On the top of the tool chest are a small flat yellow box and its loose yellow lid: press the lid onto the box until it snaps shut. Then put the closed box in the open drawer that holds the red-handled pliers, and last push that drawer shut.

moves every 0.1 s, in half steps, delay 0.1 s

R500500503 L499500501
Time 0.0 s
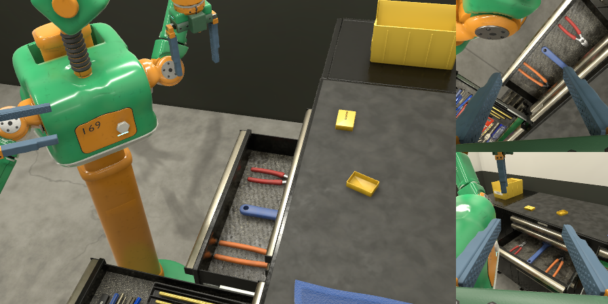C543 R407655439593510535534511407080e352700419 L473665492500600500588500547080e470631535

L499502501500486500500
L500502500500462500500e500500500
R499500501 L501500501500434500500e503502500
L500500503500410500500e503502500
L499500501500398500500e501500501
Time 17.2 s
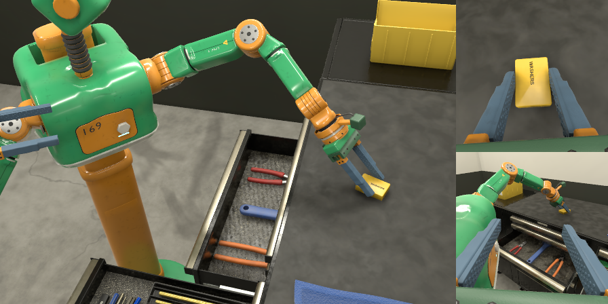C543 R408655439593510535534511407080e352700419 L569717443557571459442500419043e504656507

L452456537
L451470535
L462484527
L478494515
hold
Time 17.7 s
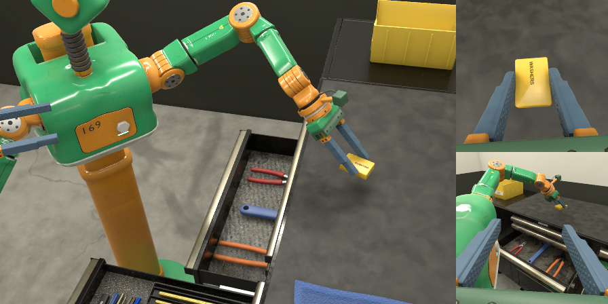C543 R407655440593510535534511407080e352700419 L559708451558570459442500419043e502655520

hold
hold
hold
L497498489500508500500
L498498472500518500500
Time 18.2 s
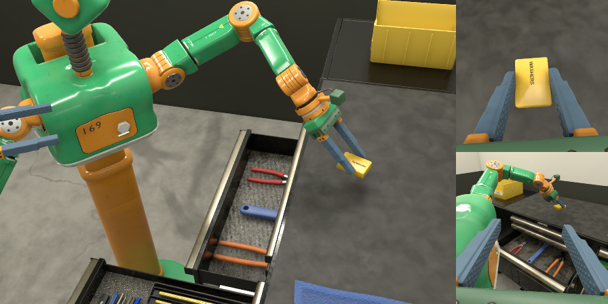C543 R407655439593510535534511407080e352700419 L559708451557571459442500419043e502655520

L495498457500526500500
L490498452499534499500
L481496457497538500500
L473494468497538500500
L462494481499536499500
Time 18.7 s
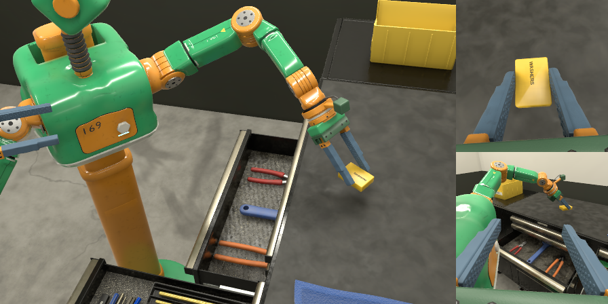C543 R407655439593510535534511407080e352700419 L556707439542571443419500441043e504657516

L454496489500536500500
L445496500500538500500
L439496508500538500500
L432500518499538501500
L424504528500538503500
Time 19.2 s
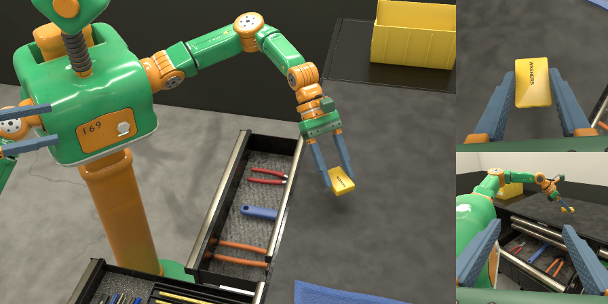C543 R407655439593510535534511407080e352700419 L543707438523570433405501468043e504667524

L418508536501540501500e491614525
L414512546501540501500e481614515
L412520558501538501500
L415526567503534500500
L420536576503532500500
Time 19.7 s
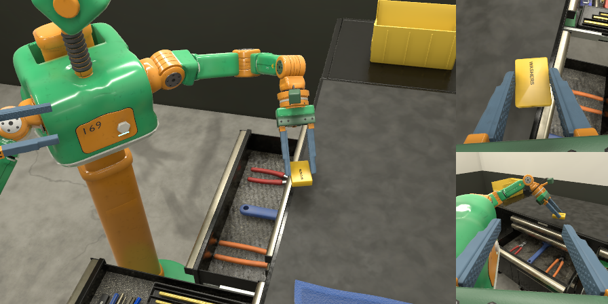C543 R407655439593510535534511407080e352700419 L520710452497570428400501505043e497696530

L426544579504530502500
L436552577504526502500
L447560578504522502500
L460570577504516502500e435524539
L470578576504512502500e435514539
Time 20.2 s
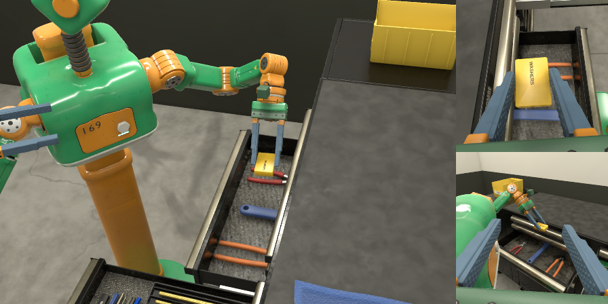C543 R407655439593510535534511407080e352700419 L505725471482570430403501526043e480709539

L483584572504508502500
L495588565
L507594560
L516596554
L517598541506496500500
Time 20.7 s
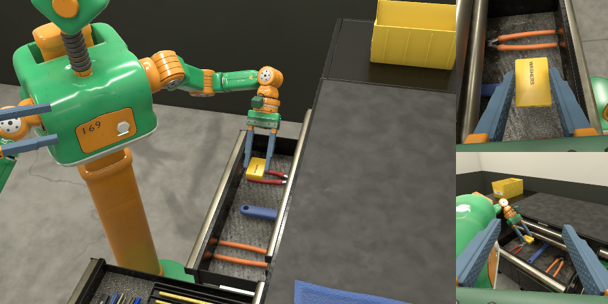C543 R407655439593510535534511407080e352700419 L505747487479569431404500530043e468713542

L516600529
L508598517
L503590509
L498570504
L500548503
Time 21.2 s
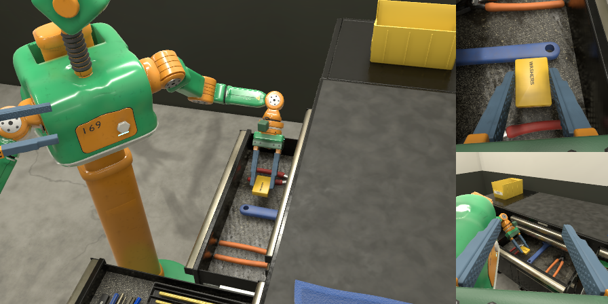C543 R407655439593510535534511407080e352700419 L507771491480570431404500528043e470716537

L500534503
L500528503
L499516501501500499500
L499510501
hold
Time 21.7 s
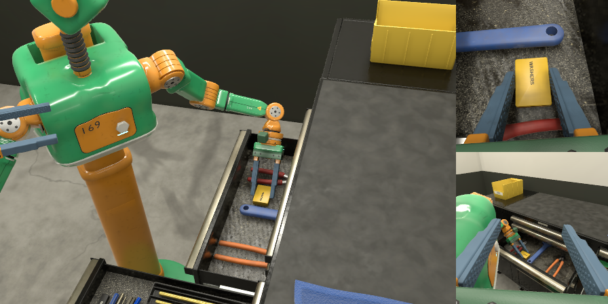C543 R406655439593510535534511407080e352700419 L507776491481570431404501527043e471717535

hold
L499506501503500500515
L499504501
L500498500
L500494500
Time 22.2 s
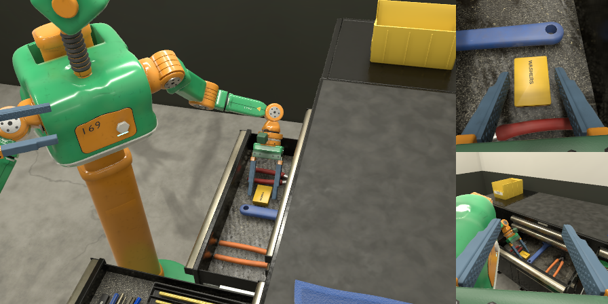C543 R407655439593510535534511407080e352700419 L507776491481571432404500527058e470717536

L499478501
L499458501e490496510
L500434500
L497416503499498501500
L484410515494490503500
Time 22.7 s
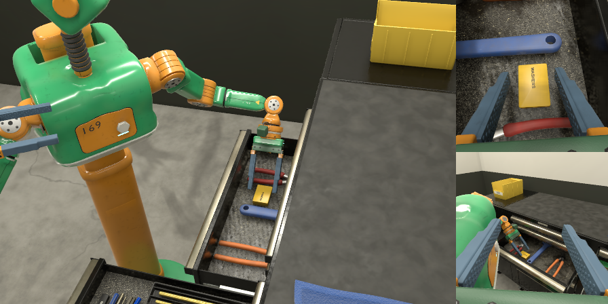C543 R407655439593510535534511407080e352700419 L507765491481571432404500527058e468715540

L470416529489482503500
L451436547484478501500
L438456562484474501500e398492517
L430474569484474501500
L429486570487478501500
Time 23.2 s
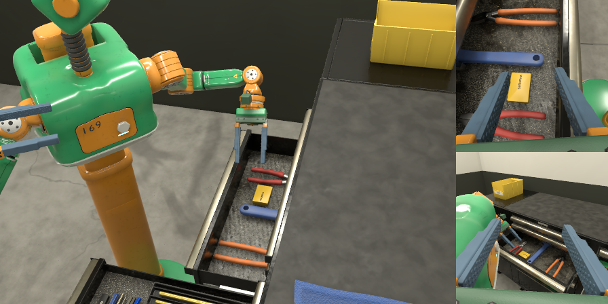C543 R407655440593510535534511407080e352700419 L494748504497563422400502506058e445712546

L429498573487478501500
L429508573490478501500
L430518572493480501500
L432528567494482503500
L441548554501482504500
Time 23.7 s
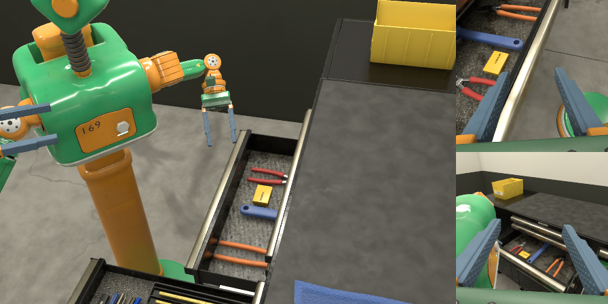C543 R406655440593510535534511407080e352700419 L477750522512556418401503488058e428706543

L451566538508484506500
L471564516511490506500
L490550498511496506500
L500528494
L501510499
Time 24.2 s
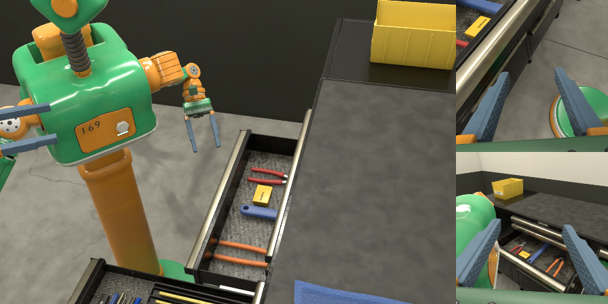C543 R406655440593510535534511407080e352700419 L469764527518561423403500477058e426708540

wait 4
L501502499
hold
hold
hold
L521500494500498500522e509510495
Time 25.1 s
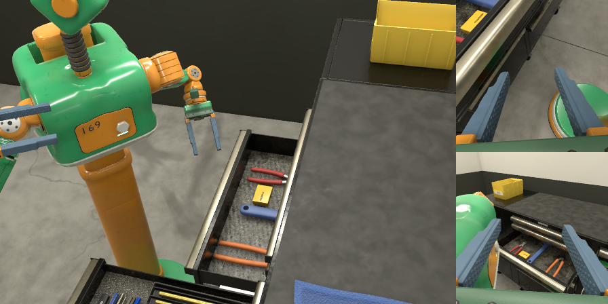C543 R406655440593510535534511407080e352700419 L469764527518561423403500477058e426708540

L544500486
L566502479500494500500
L578502475500490500500
L594502471501488499500
L604502470501486499500
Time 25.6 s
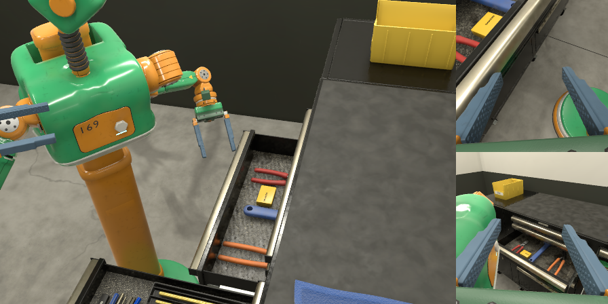C543 R405655440593509535534511407080e352700419 L482764523521562424404499473078e433712540

L605504472500484497500
L603504472500482497500
L600504474499482499500
L598502476499482499500
L595502479500482497500e544520486
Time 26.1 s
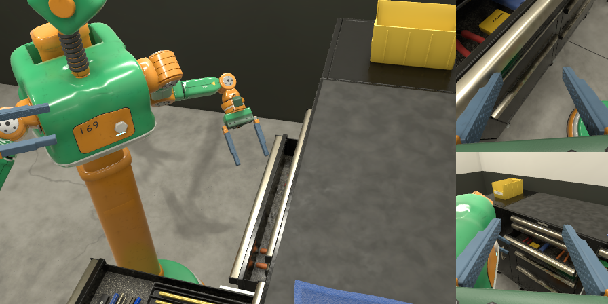C543 R406655439593510535534511407080e352700419 L507764515529562427407499462078e445717539

L587502481500484497500e540518484
L570502486500488497500
L548502493501492499500
L526502498
L510502502499496499500
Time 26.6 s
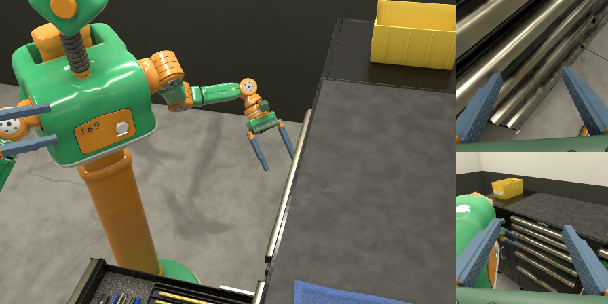C543 R407655439593510535534511407080e352700419 L524764510536562430411500454080e454719537

hold
hold
hold
hold
L499500499
